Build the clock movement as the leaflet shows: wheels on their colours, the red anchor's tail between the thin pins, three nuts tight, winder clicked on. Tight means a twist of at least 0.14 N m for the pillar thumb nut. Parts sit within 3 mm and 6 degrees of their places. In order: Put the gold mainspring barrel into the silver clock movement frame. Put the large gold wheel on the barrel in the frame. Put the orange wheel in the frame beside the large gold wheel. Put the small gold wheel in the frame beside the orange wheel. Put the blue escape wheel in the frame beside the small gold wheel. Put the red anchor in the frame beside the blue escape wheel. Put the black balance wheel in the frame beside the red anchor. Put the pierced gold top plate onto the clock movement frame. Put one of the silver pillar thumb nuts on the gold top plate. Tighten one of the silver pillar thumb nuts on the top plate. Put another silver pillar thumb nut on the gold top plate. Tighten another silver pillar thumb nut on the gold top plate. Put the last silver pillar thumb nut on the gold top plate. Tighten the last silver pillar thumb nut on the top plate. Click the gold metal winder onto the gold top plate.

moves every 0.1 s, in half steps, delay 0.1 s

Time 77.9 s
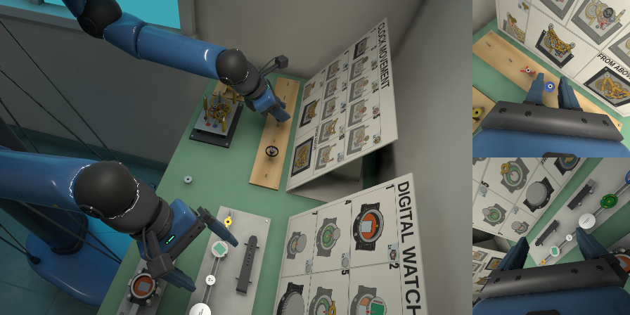C554 R497635293561577482433539437094e385603325 L541650401565575515522500403018e428594417

L500502500
L500500500
L500500500500502500482
L500500500
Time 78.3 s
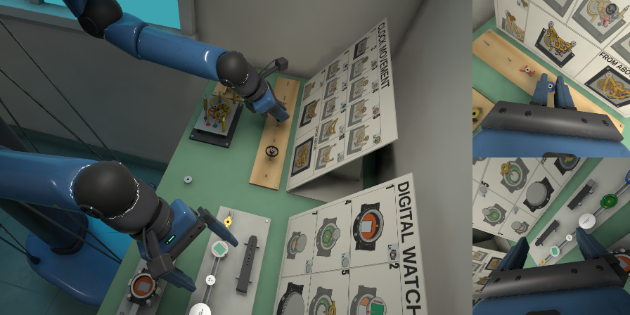C554 R497635293561577482433539437094e385603325 L541651401565575514522500402007e428594417

hold
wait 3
L500484500
L497464500
L493438499
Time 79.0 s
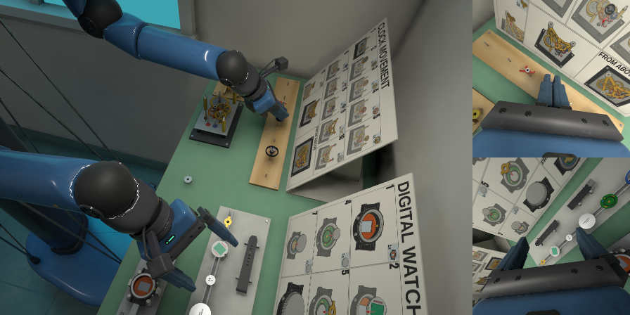C554 R497635293561577482433539437094e385603325 L541648401565574514521500402006e427594417

L481420498
L458424492
L433442488
L413468485
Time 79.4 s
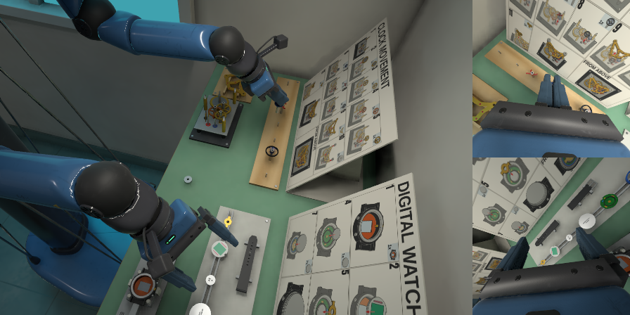C554 R497635293561577482433539437094e385603325 L534633400565575514521500402006e419598419

L403488485
L400498485
L401500483
L404502483
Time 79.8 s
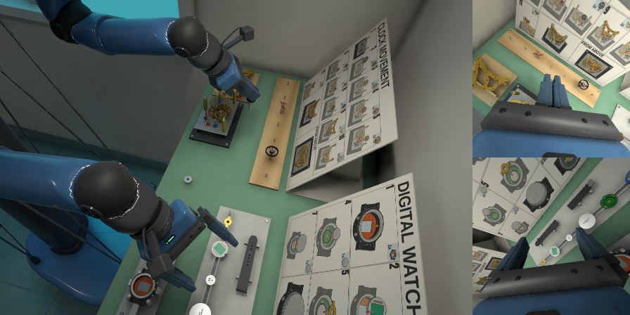C554 R497635293561577482433539437094e385603325 L513630396565574514521500402006e403602423

L411504486
L436516491
L462526493
L484526495
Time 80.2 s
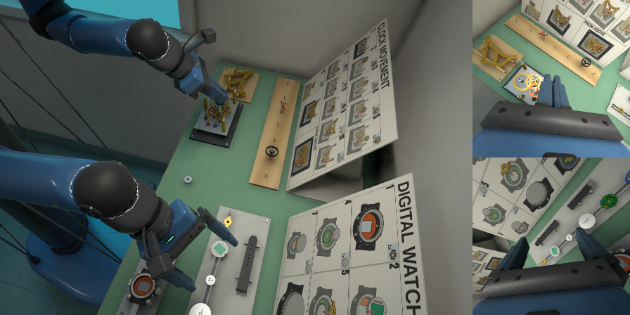C554 R497635293562577482433539437094e385603325 L497632393565574514521500402006e392603428

L496522499
L500512500
L500504500
hold
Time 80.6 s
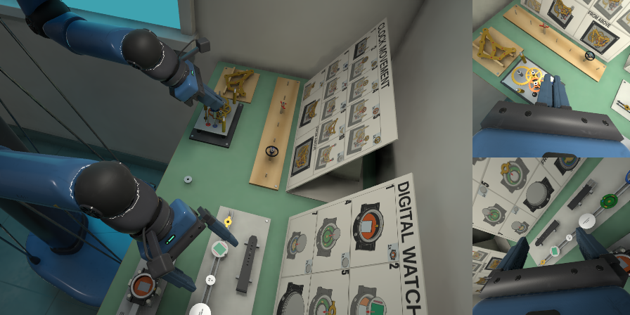C554 R497635293561577482433539437094e385603325 L496636393565575514521500402006e392604428

hold
L500500500
hold
L500500500
hold
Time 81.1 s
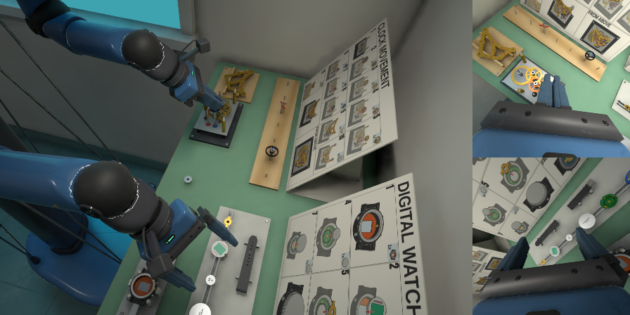C554 R497635293561577482433539437094e385603325 L496636393565575514521500402006e392604428

hold
L500506500
L500512500
L500514500
L500516500
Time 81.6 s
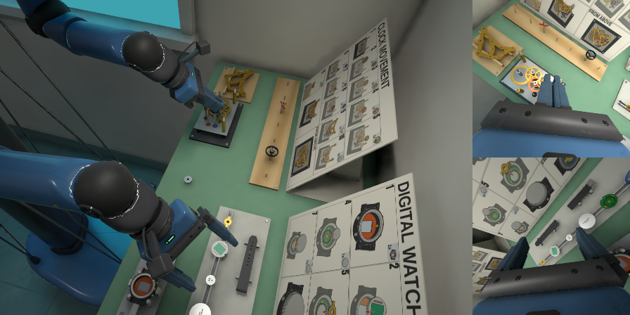C554 R497635293561577482433539437094e385603325 L496638393565575514522500402006e391604428

L500522500
L500526500
L500524500
L499520502
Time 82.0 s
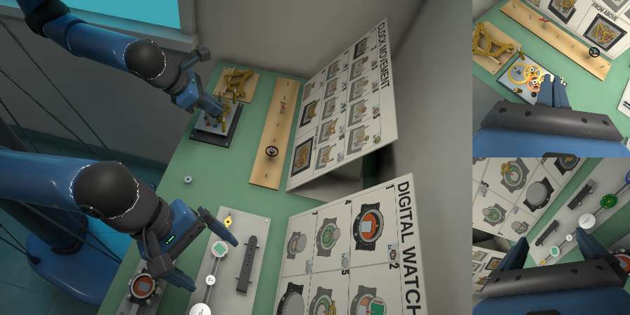C554 R497635293561577482433539437094e385603325 L496643393565575514522500402006e391604429

hold
L500502500
hold
hold
L500502500500500500510
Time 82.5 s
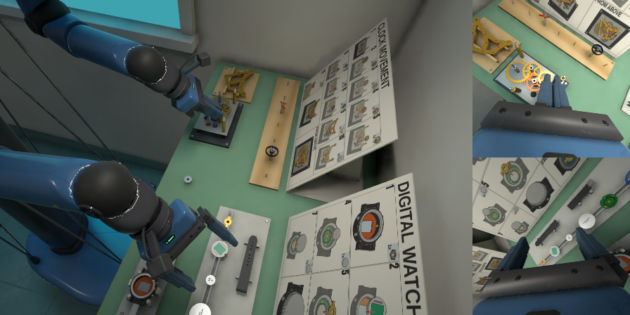C554 R497635293562577482433539437094e385603325 L496645393565574514521500402006e391604429

L500500500500500500506
hold
hold
hold
hold
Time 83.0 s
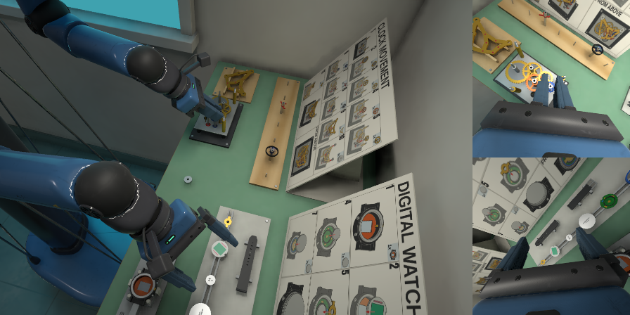C554 R497635293561577482433539437094e385603325 L496645393565574514521500402012e391604429

hold
hold
L500482500
L503462502500500500520
L521446509500498500500
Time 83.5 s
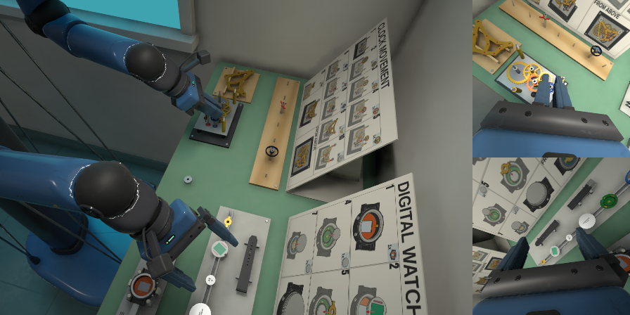C554 R497635293562577482433539437094e385603325 L497639394565574514522500402013e391604429

L544442519
L569464529
L590492538500498500500
L599504542
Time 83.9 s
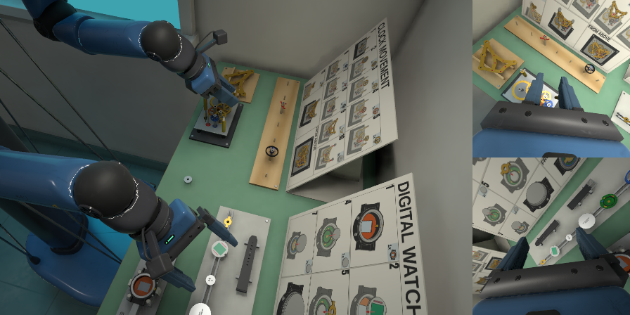C554 R497635293562577482433539437094e385603325 L510633399565575515523500403032e401603424

L599504542
L596504543501498498500
L595506541
L590514538
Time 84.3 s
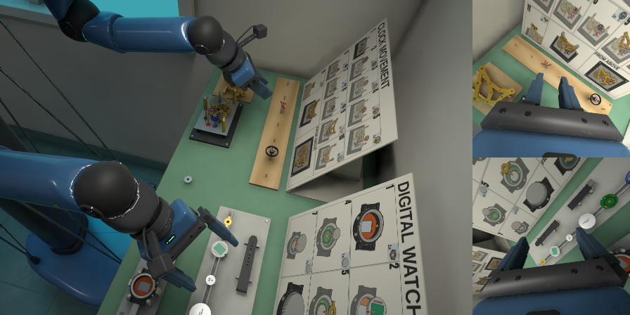C554 R497635293561577482433539437094e385603325 L532634409565574516524500403032e417599422

L581526536500498500500
L554540525
L525546510
L506540502
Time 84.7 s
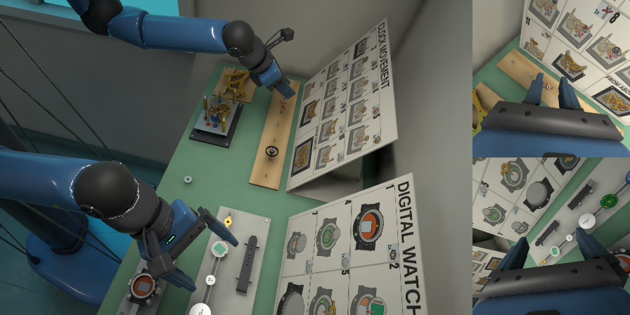C554 R497635293561577482433539437094e385603325 L545642414564575517525500403032e428594421

L498526499
L498512499
L498506499
hold
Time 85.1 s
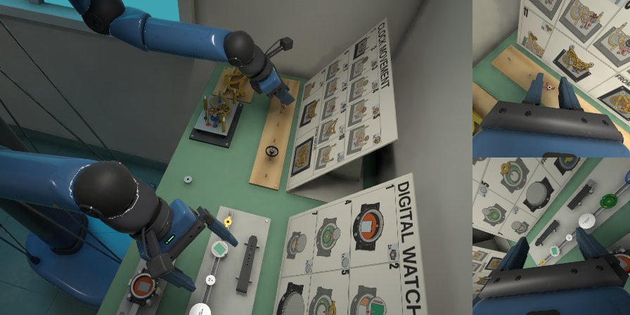C554 R497635293562577482433539437094e385603325 L544646414565574517525500403032e429594421

hold
hold
hold
L500510500498498499486
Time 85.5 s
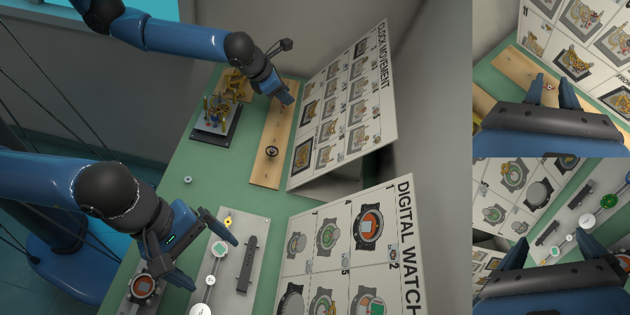C554 R497635293561577482433539437094e385603325 L545646414565574517525500403032e429594421

L500518500
L500520500
L500514500
L500508500
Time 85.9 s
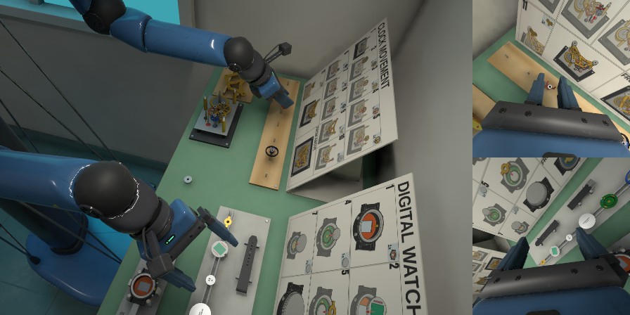C554 R497635293561577482433539437094e385603325 L545650414565574517526500403018e429594421

L500504500
hold
hold
L500498500500500500482
hold
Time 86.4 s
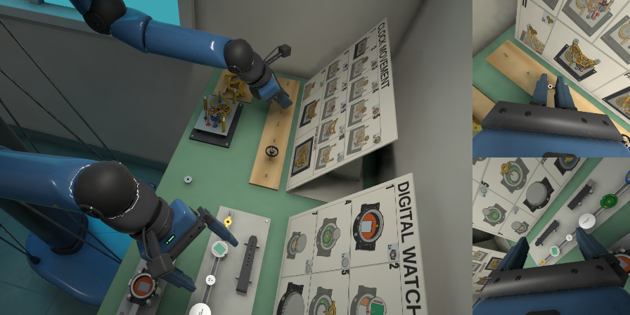C554 R497635293561577482433539437094e385603325 L545651414565574517526500403018e429594421

hold
hold
hold
hold
hold
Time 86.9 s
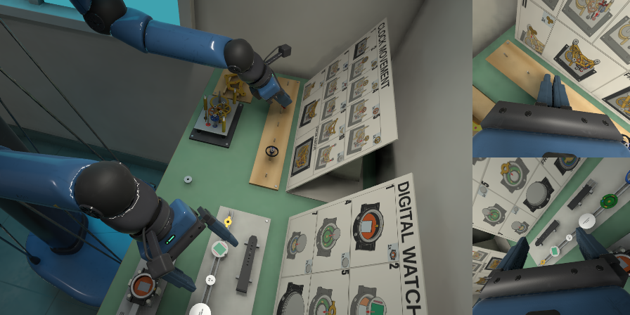C554 R497635293561577482433539437094e385603325 L545651414565574517526500403006e429594421

hold
L499484502
L497464500
L492438497
L482420494
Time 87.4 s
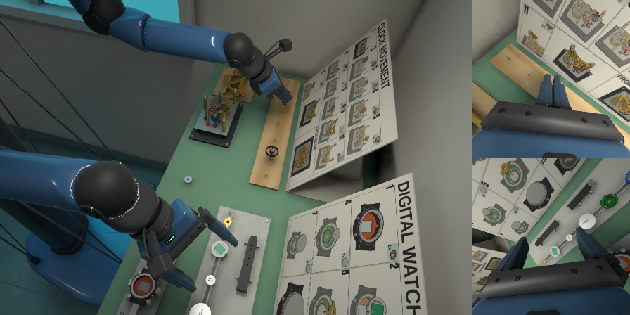C554 R497635293561577482433539437094e385603325 L544641414565574517526499403006e428595421

L458424485502502501500
L435442476
L417468470500502500500
L409488467
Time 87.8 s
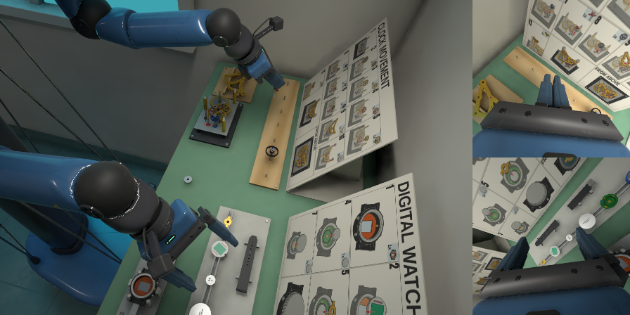C554 R497635293561577482433539437094e385603325 L531630409565574516524500403006e417599422

L405498466
L405502466500502500500
L405502466
L406502467
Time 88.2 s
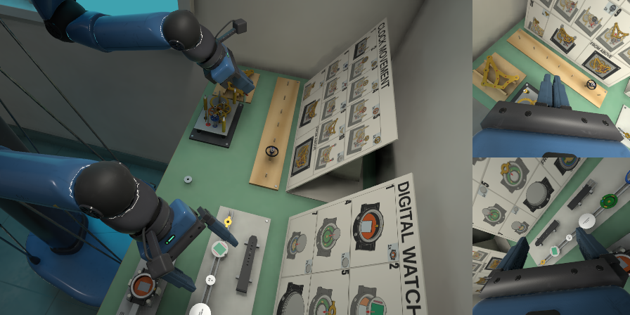C554 R497635293561577482433539437094e385603325 L510630401566574515523500403006e400603425

L409502467
L417504470502502501500
L439516477
L463526486
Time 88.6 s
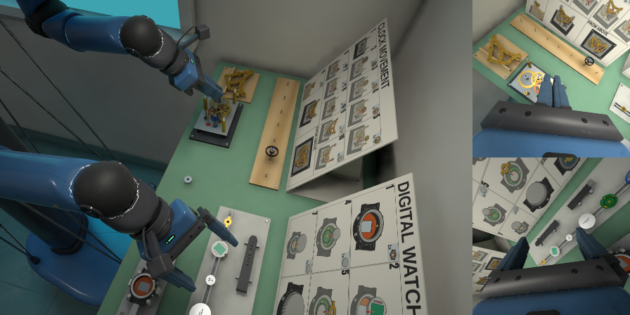C554 R497635293562577482433539437094e385603325 L492632395566574515522500402006e390604430

L484528495
L497522498
L500512500
L500504500
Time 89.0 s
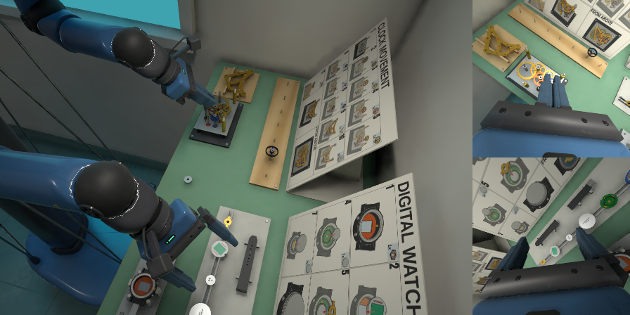C554 R497635293561577482433539437094e385603325 L491636394565574515522500402006e388604431

hold
hold
hold
L500506500
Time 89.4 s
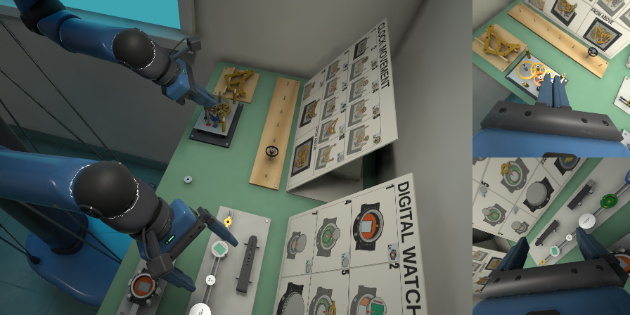C554 R497635293562577482433539437094e385603325 L491636394565574515522500402006e388604431

L500512500
L499516502
L497518500
L498522499
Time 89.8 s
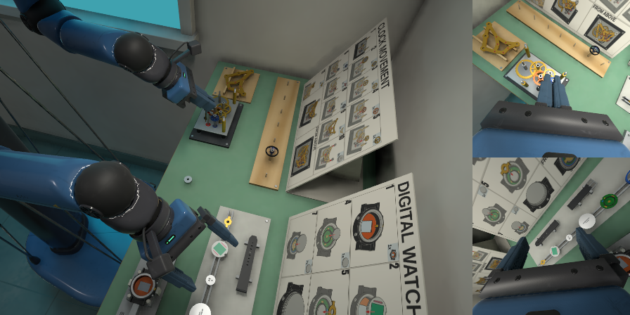C554 R497635293561577482433539437094e385603325 L491640394566574515522500402006e387604431

L500526500
L500524500
L500518500
L500510500
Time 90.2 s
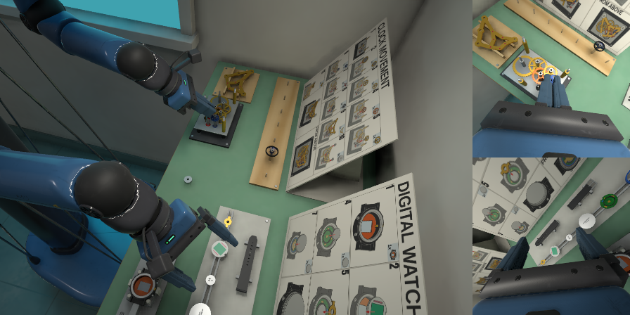C554 R497635293561577482433539437094e385603325 L491644394565574515522500402006e387604431

hold
hold
L500502500499500502510
L500502500499500502506
hold
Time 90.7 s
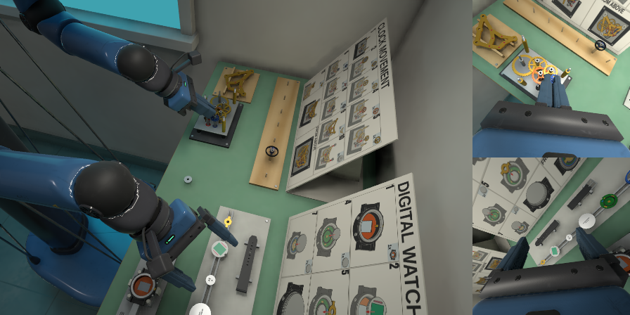C554 R497635293562577482433539437094e385603325 L491645394565574515522500402011e387603431

L500500500
hold
hold
hold
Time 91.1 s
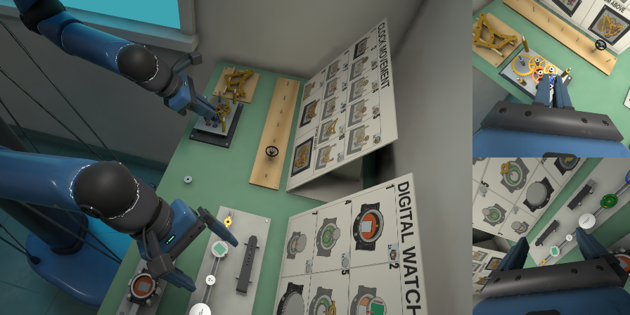C554 R497635293561577482433539437094e385603325 L491645394565575515522500402012e387604431

hold
hold
R500482503503502500500 L500480500
R502464507508508499460 L499458502496496499540
R511460524532528498460 L501440511478476498540
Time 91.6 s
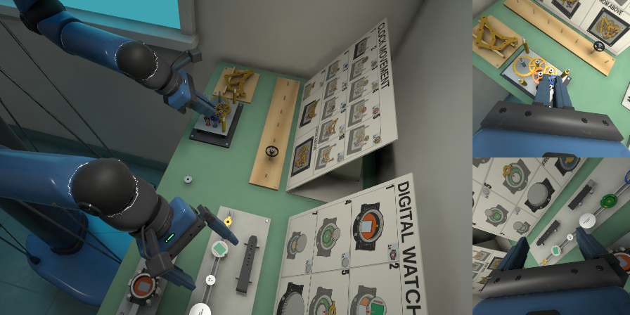C554 R497631294561577483431541440094e386603325 L491640394565574514523499403012e387603431

R521468544557550496460 L507436523458454498540
R527484557567562496461 L514452534442436495540
R529500563570566499500 L517476544434424494540
R529506563572568503500 L520490552431422491540
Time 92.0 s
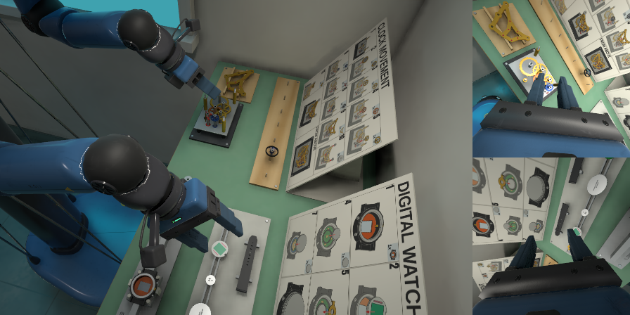C554 R502627305558581494419558498054e393604323 L493630401562578512561462431042e388604430

R527506562572570506500 L522496556432422490540
R527504562571570507500 L523500559432420490529
R527506562568570510500 L523500559432420490500
R527506562566570514500 L520500559434420494500
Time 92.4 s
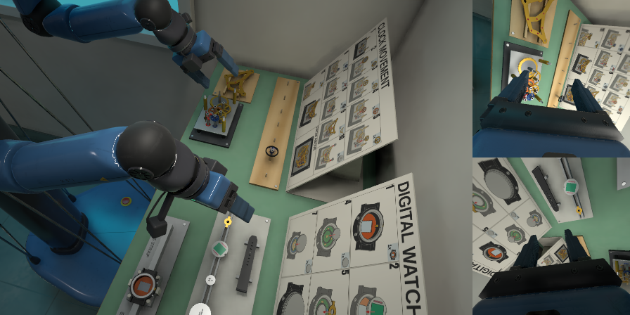C554 R509629321553584510438531572052e401603322 L499630416562578508577438514086e388604430

R527504562568570518500 L520500559433420498500
R526504561565570521500 L520502559435418505500
R529504561565570524500 L521502557439418510500
R529504561563570527500 L518502555445418515500
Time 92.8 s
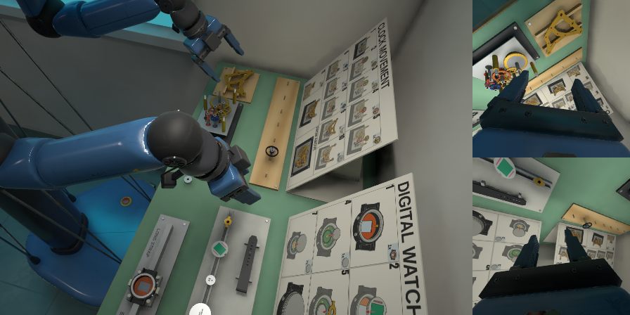C554 R515630333549584523478487597052e409603322 L503630427556583505554460574086e394603429

R527504562562572531500 L515504555448418520500
R526504561561570533500 L513506551454416523500
R526504561560570534500 L510510546459416526500
R526504561559570539500 L507516539465414528500
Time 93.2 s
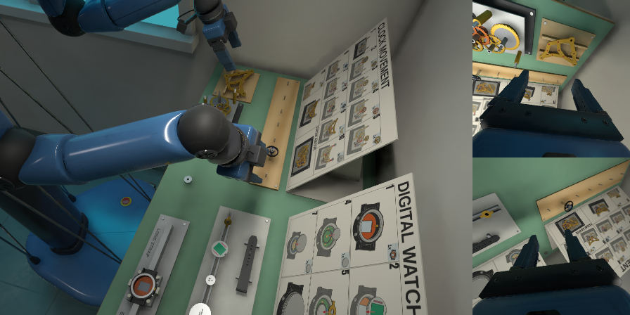C554 R521631346544582536537447576052e417601323 L506632438538593503499497600086e407602431

R527502562559568541500 L504522534471414531500
R529502561557566545500 L502526530477412530500
R527504559554566548500 L501532524481410528500
R524506557554566550500 L499542517485408526500
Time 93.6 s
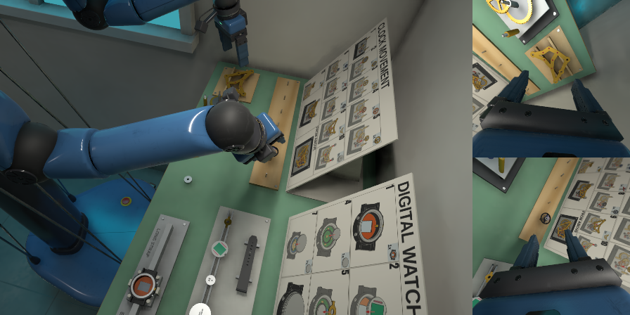C554 R528632362538577551586450513052e426599325 L507639445512599502429507570086e421598434

R522510553553562552500 L499548512490412523500
R518522545550560552500 L498554506495430516500
R514534537546556551500 L497556500498454509500
R509544525533540539500 L497544500498478503500
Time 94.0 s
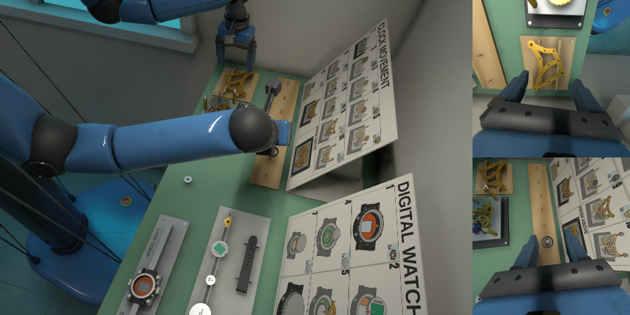C554 R532638371533571562592491461052e432596326 L506651446500600500405500531086e427595435

R504546511520522523500 L500526500
R499540504509510512500 L500514500
R500524500
R500512500
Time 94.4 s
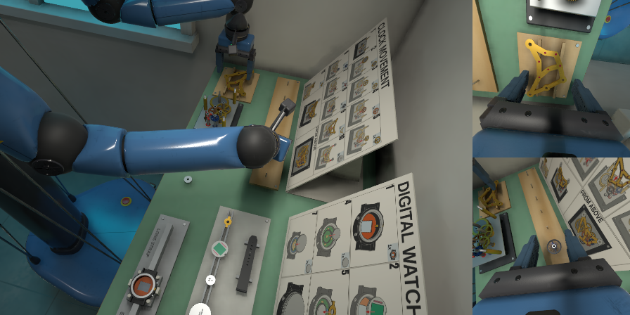C554 R532646372532570564589500455052e434595326 L506654446500600500405500530086e427595435

hold
hold
L500500500
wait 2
R498510499501500498492
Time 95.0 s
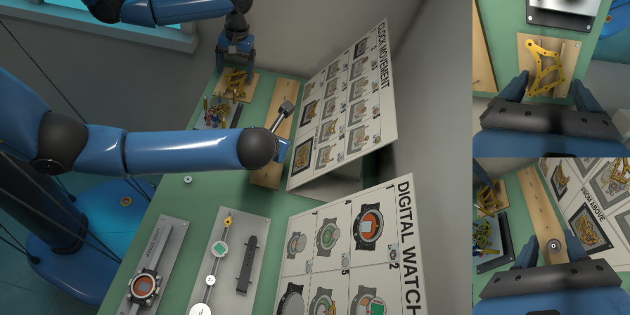C554 R532646372532570564589500455052e434595326 L506654446500600500405500530086e427595435

R500520497
R500522497
R500516500
R498510499
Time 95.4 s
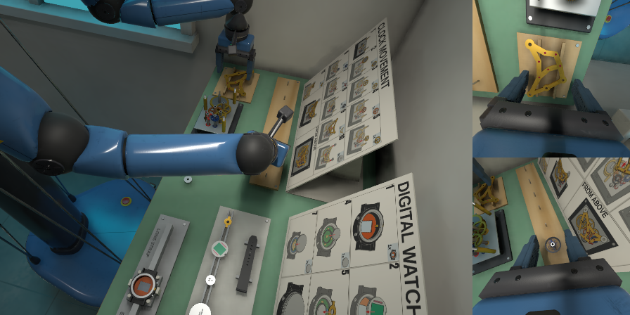C554 R532650372533569565589500455044e435595326 L506654446500600500405500530086e427595435

hold
hold
R500500500500500500460
R500500500500500500460
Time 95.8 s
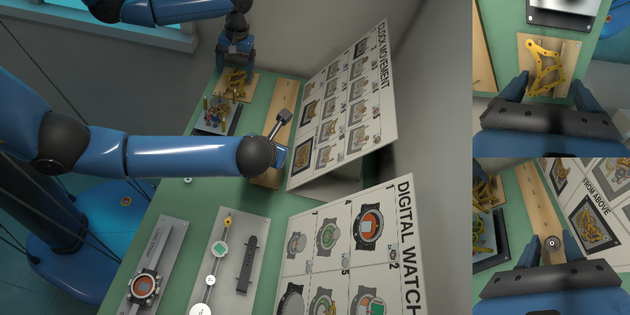C554 R532651372533569564589500455033e435595326 L506654446500600500405500530086e427595435

R500500500500500500467
hold
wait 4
R499482502
R499462502
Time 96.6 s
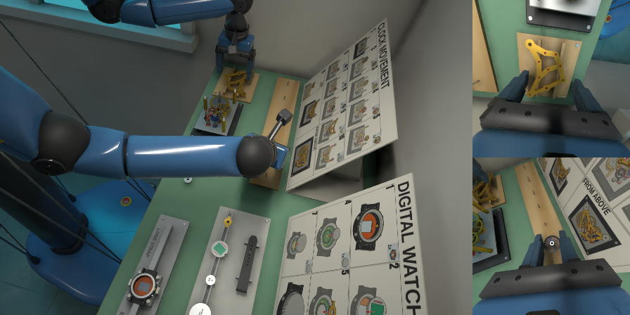C554 R532650372533569564589500455032e434595326 L506654446500600500405500530086e427595435

R496436502
R492416504
R474412517
R454426533
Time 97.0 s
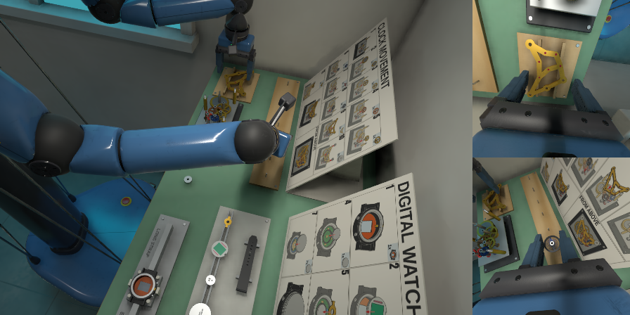C554 R531635373533569564589500455032e431597326 L506654446500600500405500530086e427595435

R433452546500500500500
R421478555
R415492560
R415498560
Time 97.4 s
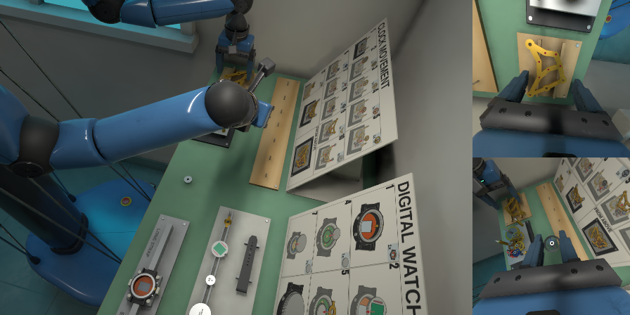C554 R513626385533570564589499454032e418601328 L506654447500600500405500530086e427595435

R414500557
R415502556
R421508555
R428516550
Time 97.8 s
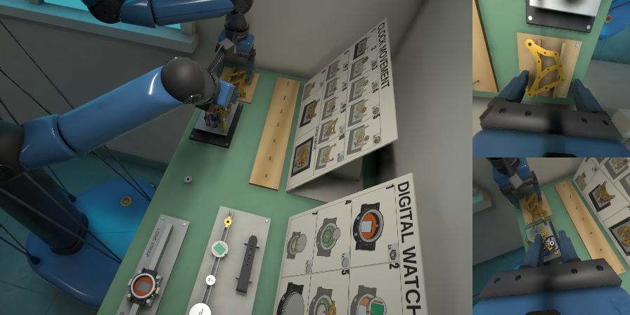C554 R497627395533569564589499454032e405603326 L506654446500600500405500530086e427595435

R451528533
R478538515
R493536505
R500524500
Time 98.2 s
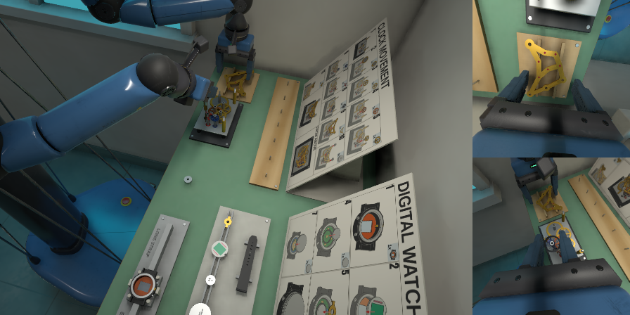C554 R488634402533569564589500455032e400603324 L506654447500600500405501530086e427595435

R501512498
R498504499
hold
hold
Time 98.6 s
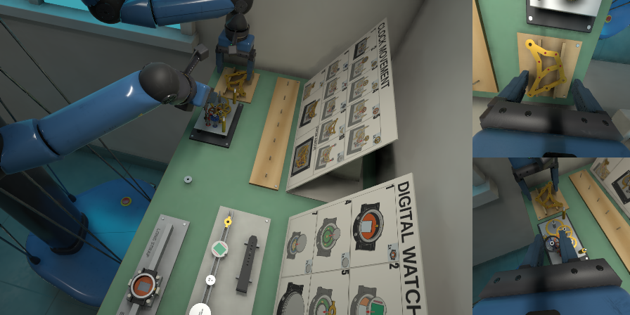C554 R488636402533569564589500455032e400603324 L506654446500600500405500530086e427595435

R500500500
hold
hold
R500504500
R500510500
